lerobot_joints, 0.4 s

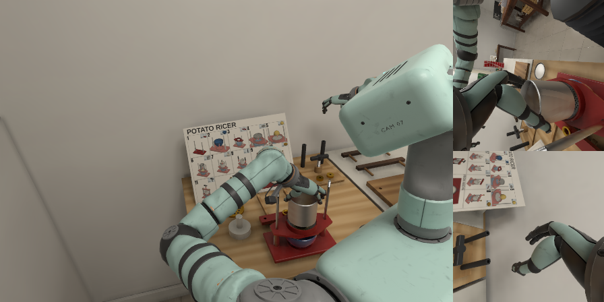R joints 49 88 -35 79 -98 46 141, 599 -520 270, 39 -21 -90, 87 41 28, 53, tips 12 6 105, 18 72 106, 4 72 105. L joints 74 21 -55 103 103 -78 -29, 372 -138 184, 33 -28 -90, 65 76 0, 81, tips 13 10 103, 18 -85 105, 4 -83 105. Torso joints 258. Base. Camera -83 376 745, 75 -44 -50, -54 -84 -7
{"right_j1.pos": 49.2, "right_j2.pos": 88.2, "right_j3.pos": -34.6, "right_j4.pos": 79.0, "right_j5.pos": -98.2, "right_j6.pos": 46.1, "right_j7.pos": 141.2, "right_grip.pos": 66, "right_thumb_x.pos": 12.3, "right_thumb_y.pos": 6.4, "right_thumb_z.pos": 104.5, "right_index_x.pos": 17.7, "right_index_y.pos": 72.2, "right_index_z.pos": 105.6, "right_middle_x.pos": 3.8, "right_middle_y.pos": 72.1, "right_middle_z.pos": 105.1, "left_j1.pos": 73.8, "left_j2.pos": 20.9, "left_j3.pos": -55.0, "left_j4.pos": 103.4, "left_j5.pos": 103.4, "left_j6.pos": -77.6, "left_j7.pos": -29.0, "left_grip.pos": 100, "left_thumb_x.pos": 13.3, "left_thumb_y.pos": 10.2, "left_thumb_z.pos": 103.4, "left_index_x.pos": 17.6, "left_index_y.pos": -85.3, "left_index_z.pos": 105.5, "left_middle_x.pos": 3.7, "left_middle_y.pos": -82.7, "left_middle_z.pos": 105.5, "t1.pos": 258.4, "forward.pos": 0.0, "left.pos": 0.0, "turn_left.pos": 0.0}

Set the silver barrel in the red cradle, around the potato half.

{"right_j1.pos": 49.2, "right_j2.pos": 88.3, "right_j3.pos": -34.6, "right_j4.pos": 79.0, "right_j5.pos": -98.2, "right_j6.pos": 46.1, "right_j7.pos": 141.3, "right_grip.pos": 66, "right_thumb_x.pos": 12.3, "right_thumb_y.pos": 6.3, "right_thumb_z.pos": 104.5, "right_index_x.pos": 17.7, "right_index_y.pos": 72.0, "right_index_z.pos": 105.6, "right_middle_x.pos": 3.8, "right_middle_y.pos": 72.2, "right_middle_z.pos": 105.1, "left_j1.pos": 71.8, "left_j2.pos": 20.6, "left_j3.pos": -55.9, "left_j4.pos": 103.1, "left_j5.pos": 101.4, "left_j6.pos": -76.6, "left_j7.pos": -30.5, "left_grip.pos": 83, "left_thumb_x.pos": 12.3, "left_thumb_y.pos": -18.9, "left_thumb_z.pos": 107.4, "left_index_x.pos": 16.6, "left_index_y.pos": -71.3, "left_index_z.pos": 108.5, "left_middle_x.pos": 3.5, "left_middle_y.pos": -70.1, "left_middle_z.pos": 104.5, "t1.pos": 258.4, "forward.pos": 0.0, "left.pos": 0.0, "turn_left.pos": 0.0}
